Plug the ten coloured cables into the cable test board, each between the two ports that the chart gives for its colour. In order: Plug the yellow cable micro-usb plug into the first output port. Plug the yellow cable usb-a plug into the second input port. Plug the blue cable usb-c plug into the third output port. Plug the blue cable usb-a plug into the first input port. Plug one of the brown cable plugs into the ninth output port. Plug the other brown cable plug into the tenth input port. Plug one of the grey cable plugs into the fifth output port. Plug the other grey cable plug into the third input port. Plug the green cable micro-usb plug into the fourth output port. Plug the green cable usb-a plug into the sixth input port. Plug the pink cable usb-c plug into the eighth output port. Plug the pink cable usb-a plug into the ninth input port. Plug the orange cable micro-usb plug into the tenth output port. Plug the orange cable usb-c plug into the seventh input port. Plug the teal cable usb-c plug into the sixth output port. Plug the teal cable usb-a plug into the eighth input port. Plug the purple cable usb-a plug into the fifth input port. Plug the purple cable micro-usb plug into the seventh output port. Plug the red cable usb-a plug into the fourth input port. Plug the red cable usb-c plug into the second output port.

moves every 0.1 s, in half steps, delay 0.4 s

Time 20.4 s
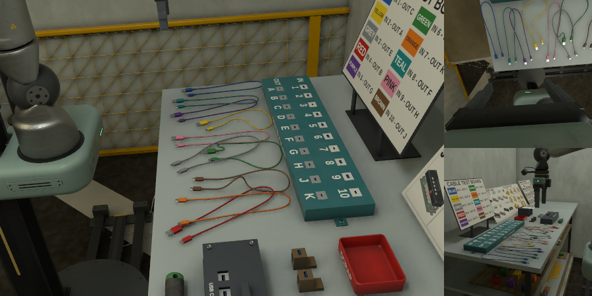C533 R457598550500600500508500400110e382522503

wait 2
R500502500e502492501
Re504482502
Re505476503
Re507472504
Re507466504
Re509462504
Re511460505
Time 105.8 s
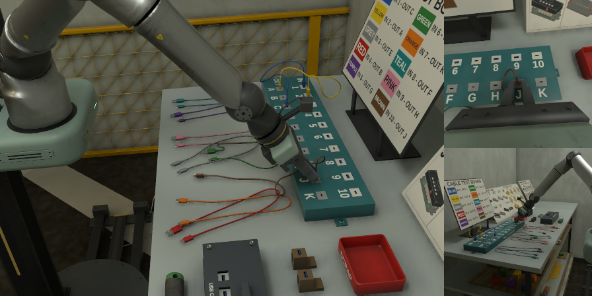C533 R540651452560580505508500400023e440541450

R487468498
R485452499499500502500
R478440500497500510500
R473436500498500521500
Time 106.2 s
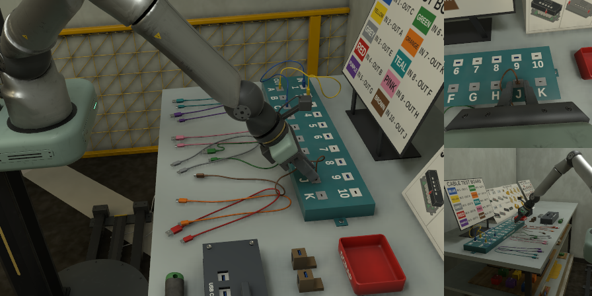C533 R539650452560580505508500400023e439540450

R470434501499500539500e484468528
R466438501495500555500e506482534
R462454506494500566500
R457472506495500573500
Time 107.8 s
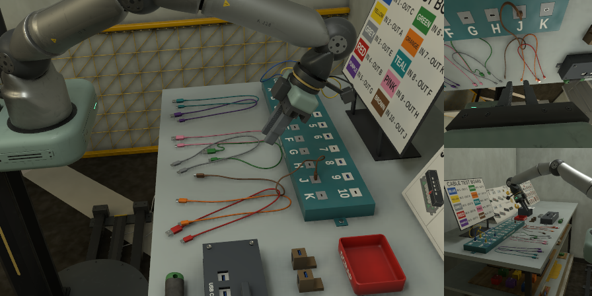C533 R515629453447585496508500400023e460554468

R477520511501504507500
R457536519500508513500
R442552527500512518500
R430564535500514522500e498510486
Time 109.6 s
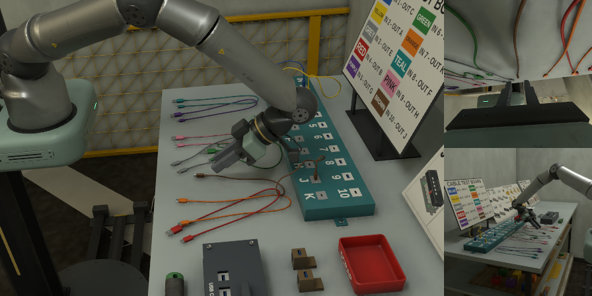C533 R487653467424564507491500400026e462559465

R471520504502504510500
R486520502
R496516500
R498510499
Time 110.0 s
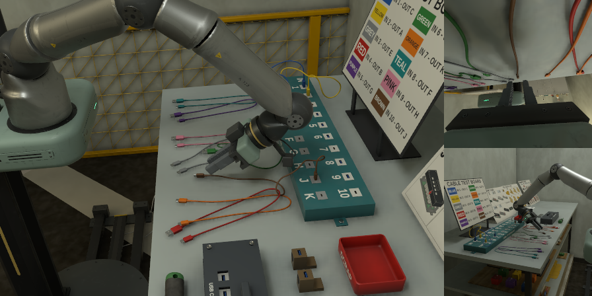C533 R482656467421560510488500401021e461560463

hold
hold
hold
R500500500500500500497
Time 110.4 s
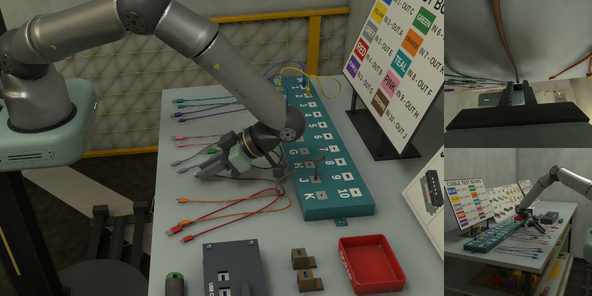C533 R479660467419558511486500401021e462562462

R500500500500500500496
hold
R500500500500500500497
hold
R500500500500500500497
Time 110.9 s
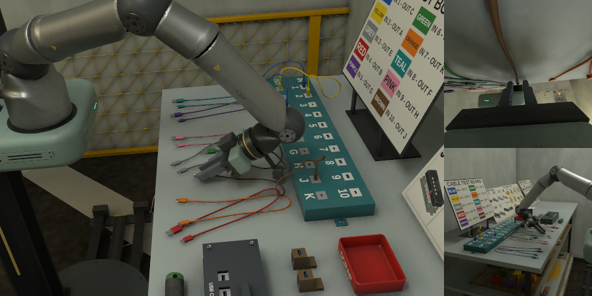C533 R479660467419558511486500401017e462563462

hold
R500500500500500500497
hold
R500500500500500500497
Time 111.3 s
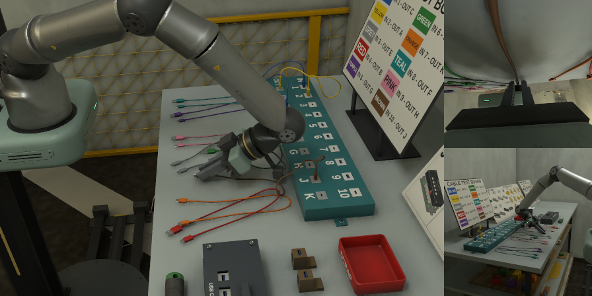C533 R479660467419558511486500401011e462563462

hold
hold
R500502500
R500506500
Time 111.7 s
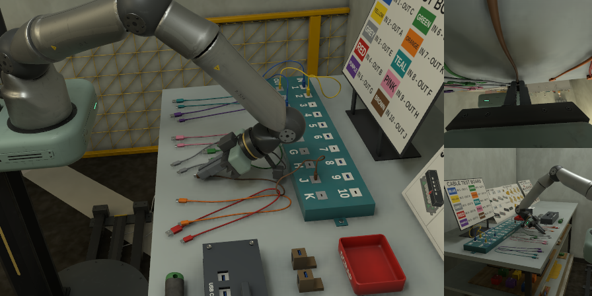C533 R479660467419558511486500401005e462563462

R500510500500500500508
R500514500
R500514500
R500514500499500497508
hold
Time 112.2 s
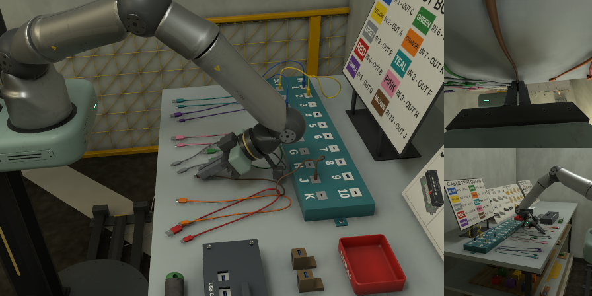C533 R479660467419557511486500401005e462563463

hold
R500510500501500498490
hold
hold
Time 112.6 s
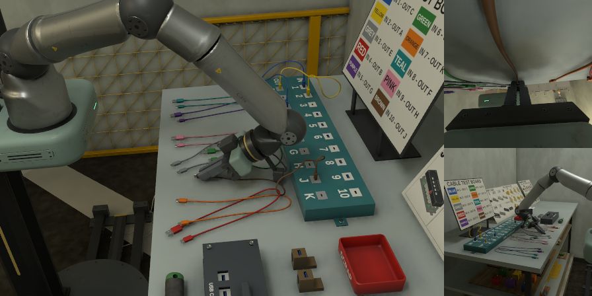C533 R479661467418557511486500401006e463564463

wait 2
R499500502
R500486500497500496500
R511458496492504494500
R525436490487506491500e481452506
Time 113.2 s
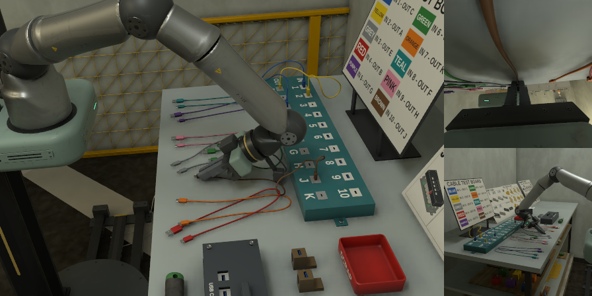C533 R479661467418557511486500401005e463564463

R545424480474510485500
R561418472464516478500
R572418471460520473500
R578428469459524471500
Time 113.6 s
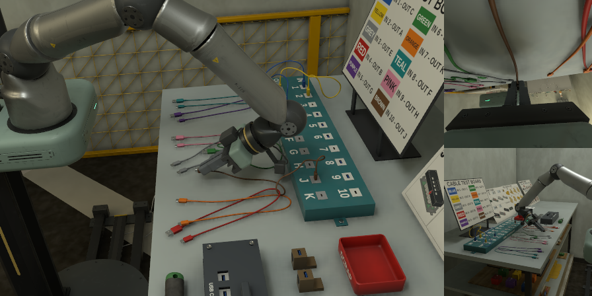C533 R482653466421561510484495401005e460557464

R584450465455528465500
R590472462451534458500
R596492458450538451500
R602504456452542448500e505496522
